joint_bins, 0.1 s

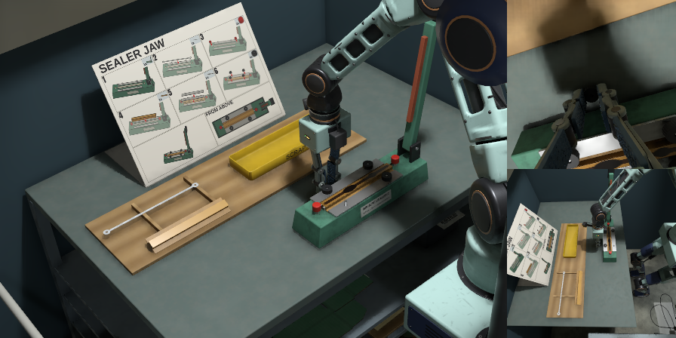R joints 25 38 29 107 -27 42 20, 506 -27 33, 0 -1 -100, -3 -100 1, 19. Torso joints 372. Base. Camera -523 875 1151, 65 -45 -61, -61 -79 -8

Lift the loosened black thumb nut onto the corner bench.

128 128 127 128 130 127 127 18 128 128 128 128
